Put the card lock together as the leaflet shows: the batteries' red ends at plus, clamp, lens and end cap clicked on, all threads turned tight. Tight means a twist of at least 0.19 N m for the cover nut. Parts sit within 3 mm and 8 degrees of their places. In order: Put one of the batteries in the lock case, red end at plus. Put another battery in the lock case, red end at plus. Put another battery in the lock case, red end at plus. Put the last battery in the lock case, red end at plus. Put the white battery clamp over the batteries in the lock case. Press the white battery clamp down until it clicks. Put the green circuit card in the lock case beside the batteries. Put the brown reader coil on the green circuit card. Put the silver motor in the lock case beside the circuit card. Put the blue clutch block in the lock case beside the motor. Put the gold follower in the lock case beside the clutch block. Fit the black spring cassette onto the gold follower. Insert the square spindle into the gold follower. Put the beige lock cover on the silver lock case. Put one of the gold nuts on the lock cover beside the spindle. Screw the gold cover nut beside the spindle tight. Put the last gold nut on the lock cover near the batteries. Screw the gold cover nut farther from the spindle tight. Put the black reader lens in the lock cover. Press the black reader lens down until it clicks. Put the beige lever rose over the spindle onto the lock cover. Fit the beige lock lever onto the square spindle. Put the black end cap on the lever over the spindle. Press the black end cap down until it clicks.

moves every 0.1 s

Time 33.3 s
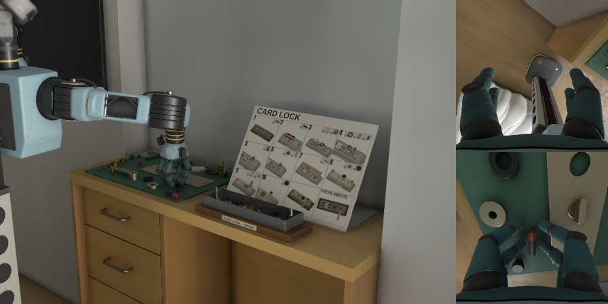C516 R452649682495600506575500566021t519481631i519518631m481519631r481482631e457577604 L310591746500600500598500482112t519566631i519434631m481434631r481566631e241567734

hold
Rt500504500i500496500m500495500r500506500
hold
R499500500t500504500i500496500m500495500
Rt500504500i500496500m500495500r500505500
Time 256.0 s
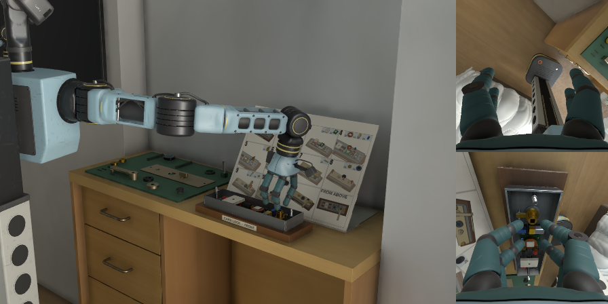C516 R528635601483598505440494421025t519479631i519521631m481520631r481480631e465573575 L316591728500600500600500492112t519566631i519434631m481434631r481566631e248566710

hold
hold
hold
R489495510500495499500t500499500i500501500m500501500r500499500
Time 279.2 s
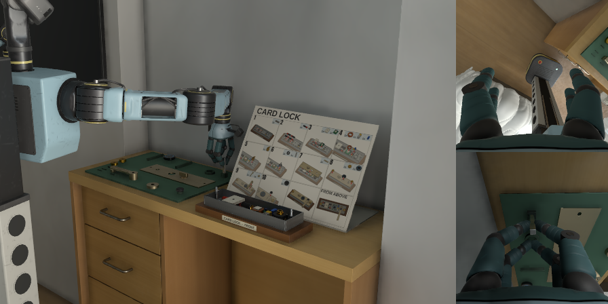C516 R490639706497600502435500424002t519492630i519510631m481504630r481494630e475578630 L316591728500600500600500492112t519566631i519434631m481434631r481566631e248566709

R498483499
R496483498
R493485496
R489487493
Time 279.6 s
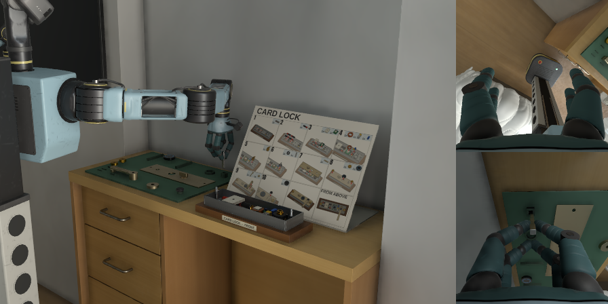C516 R489633706497600502435500424002t519492630i519510631m481504630r481494630e476577629 L316591728500600500600500492112t519566631i519434631m481434631r481566631e248566709

R488491492
R488494492
R491497495
R494498496
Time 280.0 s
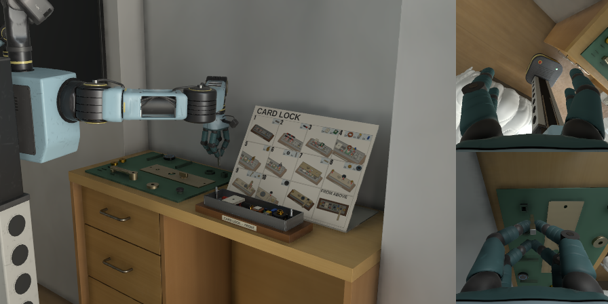C516 R485631704497600502435500424002t519492630i519510631m481504630r481494630e476576626 L316591728500600500600500492112t519566631i519434631m481434631r481566631e248566709

hold
hold
hold
hold
R500494486500505501500
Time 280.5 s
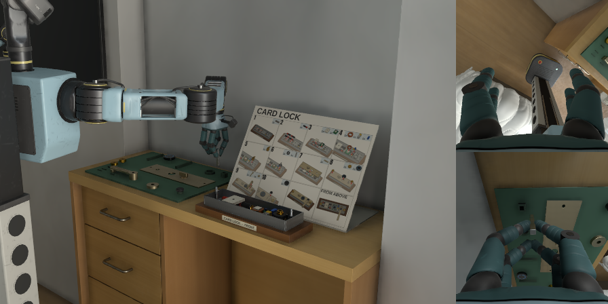C516 R484631703497600502435500424002t519492630i519510631m481504630r481494630e476576626 L316591728500600500600500492112t519566631i519434631m481434631r481566631e248566709

R500489472499510501500
R503487451499518503500t500522487i500463473
R505488437499524504500
R509490427500528505500
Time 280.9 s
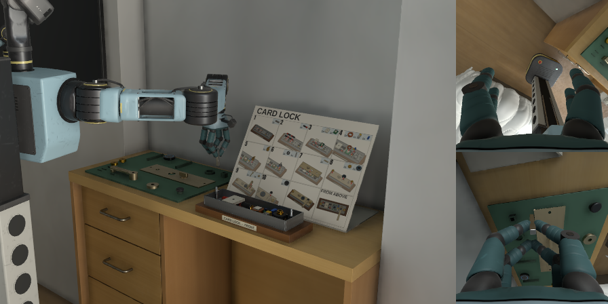C516 R485628691495600503423498436001t519492630i519509631m481504630r481494630e477575614 L316591728500600500600500492112t519566631i519434631m481434631r481566631e248566709

R512492424500529505500
R515494423500530506500
R518495424500530506500
R522496425500531506500
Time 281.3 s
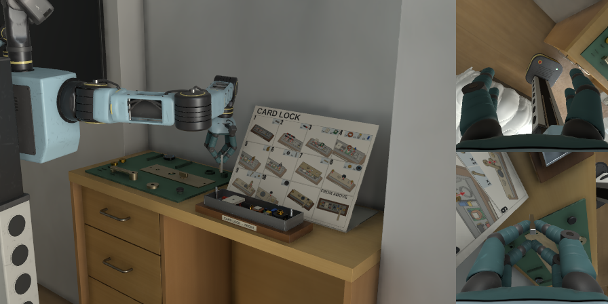C516 R490626667491599506407494464001t519492630i519509631m481504630r481494630e473573590 L316591728500600500600500492112t519566631i519434631m481434631r481566631e248566709

R525496426500531505500e472496446
R529497427501531505500e472499453
R532498428502530505500e472501460
R536498430502530505500
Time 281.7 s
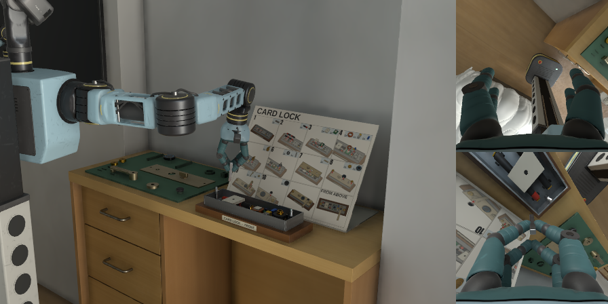C516 R499625644488599511401488498001t519492630i519509631m481504630r481494630e463572574 L316591728500600500600500492112t519566631i519434631m481434631r481566631e248566710

R538499432503530504500
R541500434503530503500
R544500436503530503500
R546500438503529502500e497502496
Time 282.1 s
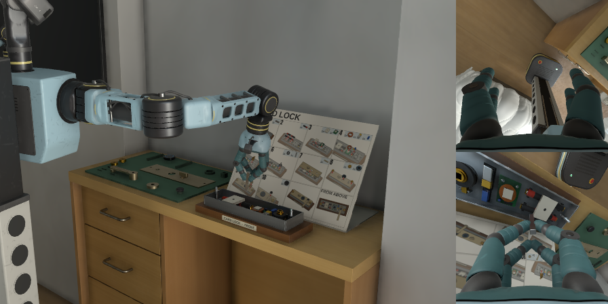C516 R513625622488597519406483530001t519492630i519509631m481504630r481494630e457571567 L316591728500600500600500492112t519566631i519434631m481434631r481566631e248566710

R548501441503528502500e503504503
R545502448503526501500
R539503457502522501500
R529502469501516500500
